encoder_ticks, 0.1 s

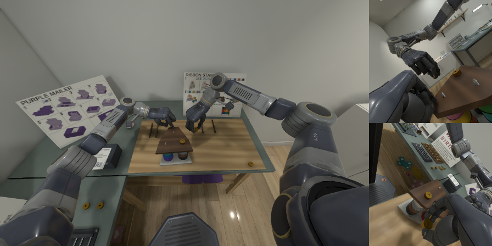R joints 38 86 -87 72 120 -83 -78, 493 -127 179, 0 -1 -100, -35 94 -1, 17, tips 15 29 125, 24 62 126, 7 61 125, -10 42 57, -22 41 51. L joints 17 65 -65 43 127 -84 -90, 538 -15 162, -16 -55 -82, 21 79 -57, 0, tips 21 -44 80, 18 -47 124, 6 -44 75, -10 -40 66, -23 -38 59. Torso joints 583. Base. Camera 114 -13 643, 67 -10 -73, -15 -99 0
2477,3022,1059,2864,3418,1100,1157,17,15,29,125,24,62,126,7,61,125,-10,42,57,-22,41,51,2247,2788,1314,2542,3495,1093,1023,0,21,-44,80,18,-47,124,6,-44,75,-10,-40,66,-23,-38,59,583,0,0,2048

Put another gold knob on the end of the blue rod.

2345,3048,1064,2812,3450,1020,1068,2,17,42,121,23,56,124,6,56,123,-10,42,56,-21,41,52,2248,2789,1314,2545,3495,1093,1026,0,21,-44,80,18,-48,125,6,-44,75,-10,-41,66,-23,-38,59,580,0,0,2048
